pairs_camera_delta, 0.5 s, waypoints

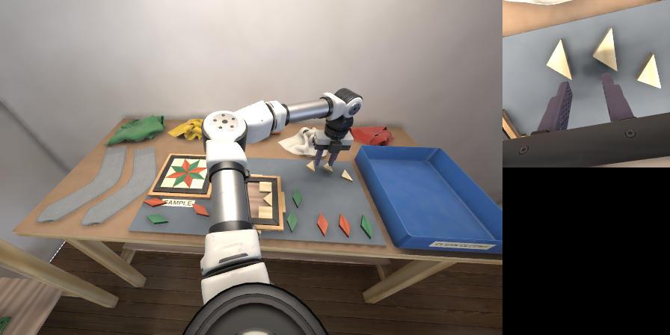R 261 -20 700, -1 71 71, 100 3 -2, 37. Base. Camera 546, 0 -71 -71

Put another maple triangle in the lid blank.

position x=+28 y=-6 z=+22 rotation rx=+0.5 ry=+0.1 rz=-0.1 | base forward=+0 left=+0 turn_left=+0.0
